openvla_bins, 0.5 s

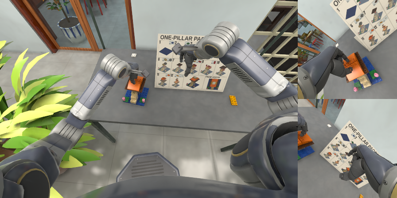R 157 -146 566, 0 50 86, -13 -86 50, 47, tips 15 4 124, 15 89 125, 6 43 74, -10 40 66, -21 39 60. L -73 -103 658, 1 48 88, -24 85 -47, 10, tips 15 -29 124, 15 -65 126, 6 -44 74, -10 -40 66, -22 -39 59. Base. Camera 644, 0 -51 -86

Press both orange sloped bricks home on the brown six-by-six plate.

128 128 127 128 128 128 126 128 128 128 128 128 128 128 128 128 128 128 128 128 128 128 126 140 143 118 125 128 27 128 128 128 128 128 128 128 128 128 128 128 128 128 128 128 128 128 128
